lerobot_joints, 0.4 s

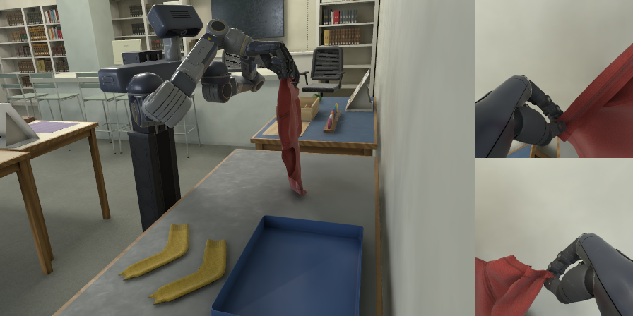R joints 36 105 -47 106 63 -86 50, 498 -58 469, 48 16 -87, 82 28 50, 0, tips 15 39 124, 21 50 125, 7 50 126, -12 47 122, -28 49 109. L joints 84 93 -35 132 76 -98 54, 384 305 382, 38 10 -92, -89 -22 -39, 2, tips 16 -35 125, 22 -52 126, 8 -52 127, -13 -47 121, -27 -49 109. Torso joints 548. Base. Camera 918 -1126 599, -47 82 -32, 88 48 -5
{"right_j1.pos": 35.5, "right_j2.pos": 105.0, "right_j3.pos": -47.0, "right_j4.pos": 106.3, "right_j5.pos": 62.5, "right_j6.pos": -86.0, "right_j7.pos": 50.3, "right_grip.pos": 0, "right_thumb_x.pos": 15.2, "right_thumb_y.pos": 39.2, "right_thumb_z.pos": 123.5, "right_index_x.pos": 20.7, "right_index_y.pos": 49.8, "right_index_z.pos": 125.0, "right_middle_x.pos": 7.3, "right_middle_y.pos": 50.2, "right_middle_z.pos": 125.8, "right_ring_x.pos": -12.3, "right_ring_y.pos": 47.3, "right_ring_z.pos": 121.9, "right_little_x.pos": -27.9, "right_little_y.pos": 49.0, "right_little_z.pos": 108.7, "left_j1.pos": 84.0, "left_j2.pos": 93.4, "left_j3.pos": -35.3, "left_j4.pos": 131.8, "left_j5.pos": 76.4, "left_j6.pos": -97.9, "left_j7.pos": 54.1, "left_grip.pos": 2, "left_thumb_x.pos": 16.4, "left_thumb_y.pos": -35.2, "left_thumb_z.pos": 124.9, "left_index_x.pos": 22.1, "left_index_y.pos": -51.8, "left_index_z.pos": 126.1, "left_middle_x.pos": 7.9, "left_middle_y.pos": -52.2, "left_middle_z.pos": 126.8, "left_ring_x.pos": -12.7, "left_ring_y.pos": -47.0, "left_ring_z.pos": 121.2, "left_little_x.pos": -27.1, "left_little_y.pos": -49.0, "left_little_z.pos": 108.7, "t1.pos": 548.2, "forward.pos": 0.0, "left.pos": 0.0, "turn_left.pos": 0.0}

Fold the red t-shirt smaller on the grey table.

{"right_j1.pos": 33.6, "right_j2.pos": 105.9, "right_j3.pos": -38.5, "right_j4.pos": 108.5, "right_j5.pos": 60.4, "right_j6.pos": -93.3, "right_j7.pos": 49.9, "right_grip.pos": 0, "right_thumb_x.pos": 19.0, "right_thumb_y.pos": 70.5, "right_thumb_z.pos": 107.5, "right_index_x.pos": 19.3, "right_index_y.pos": 32.2, "right_index_z.pos": 116.3, "right_middle_x.pos": 4.8, "right_middle_y.pos": 40.5, "right_middle_z.pos": 120.5, "right_ring_x.pos": -12.3, "right_ring_y.pos": 47.2, "right_ring_z.pos": 121.9, "right_little_x.pos": -27.7, "right_little_y.pos": 49.4, "right_little_z.pos": 109.2, "left_j1.pos": 85.9, "left_j2.pos": 99.4, "left_j3.pos": -24.0, "left_j4.pos": 129.8, "left_j5.pos": 82.8, "left_j6.pos": -100.8, "left_j7.pos": 55.0, "left_grip.pos": 0, "left_thumb_x.pos": 19.2, "left_thumb_y.pos": -71.5, "left_thumb_z.pos": 107.6, "left_index_x.pos": 18.8, "left_index_y.pos": -30.6, "left_index_z.pos": 115.9, "left_middle_x.pos": 5.2, "left_middle_y.pos": -39.2, "left_middle_z.pos": 119.9, "left_ring_x.pos": -12.6, "left_ring_y.pos": -46.8, "left_ring_z.pos": 121.1, "left_little_x.pos": -27.5, "left_little_y.pos": -49.5, "left_little_z.pos": 109.2, "t1.pos": 547.9, "forward.pos": -0.1, "left.pos": 0.2, "turn_left.pos": 0.0}
